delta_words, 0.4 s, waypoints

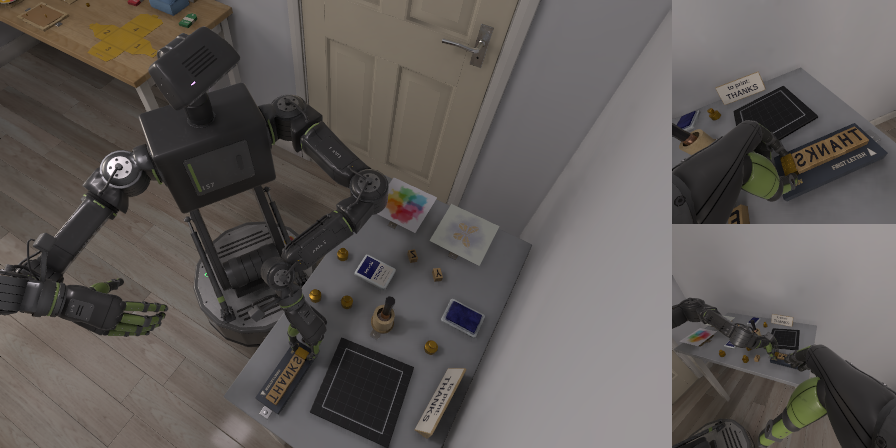R -395 820 354, 32 80 51, 85 0 -53, 96, tips 15 -12 123, 21 106 124, 4 106 125, -13 107 122, -28 104 102. L -86 1078 322, -17 94 -29, -86 0 52, 14, tips 16 -28 125, 16 -68 125, 6 -45 63, -10 -43 56, -22 -42 51. Base. Camera 1113, 0 84 54, 100 0 0

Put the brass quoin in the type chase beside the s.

R right 0 tipaway 0t500500500 L up 2 open 11t500509500i500492500m500501504r500501503l501501502 B500500500
